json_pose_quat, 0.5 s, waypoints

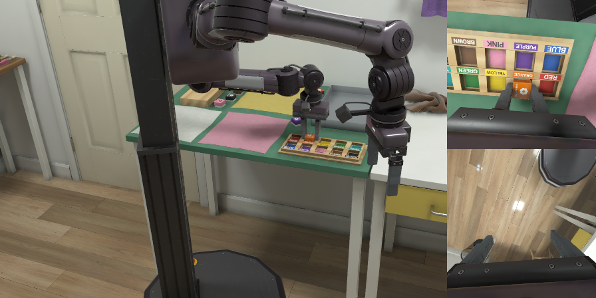R 386 -479 265, 0 0 -100, 0 100 0, 110. L 376 143 32, 1 0 -100, -88 47 -1, 32. Base. Camera 32 -1375 862, 3 87 -49, 99 -7 -7
{"right": {"position": [0.386, -0.479, 0.265], "rotation": [0.001, 0.000, -1.000, -0.001], "gripper": 0.110}, "left": {"position": [0.376, 0.143, 0.032], "rotation": [0.003, -0.513, 0.859, -0.002], "gripper": 0.032}, "base": [0.000, 0.000, 0.000]}

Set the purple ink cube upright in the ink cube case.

{"right": {"position": [0.386, -0.478, 0.265], "rotation": [0.001, 0.000, -1.000, 0.000]}, "left": {"position": [0.376, 0.143, 0.031], "rotation": [0.003, -0.513, 0.859, 0.000], "gripper": 0.047}}
